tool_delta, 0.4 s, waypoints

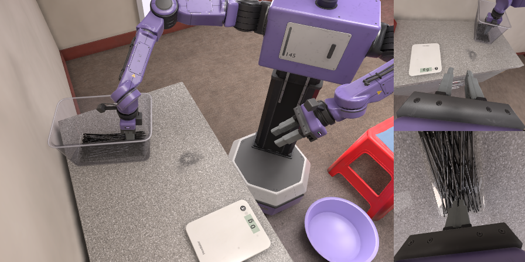R -248 881 648, -11 99 -1, -8 0 100, 3. L 232 701 510, -76 64 -8, -10 0 99, 30. Camera 1792, 0 80 60, 100 1 0

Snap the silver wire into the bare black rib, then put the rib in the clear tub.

R498499502500499500498 L499501500500500500500
